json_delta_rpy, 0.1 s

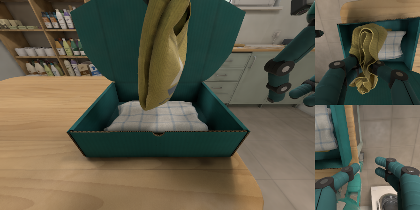R 345 -217 138, 1 -1 -100, -1 -100 1, 28, tips 0 -23 145, 12 22 147, -12 22 147. L 398 -14 245, 0 -14 -99, 12 98 -14, 0, tips 0 7 146, 12 -6 148, -12 -6 148. Base. Head 0 34. Camera 196 0 217, 82 0 -57, 0 -100 0

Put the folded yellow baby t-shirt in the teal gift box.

{"left": {"position": {"x": 2.1, "y": -5.2, "z": -1.2}}}
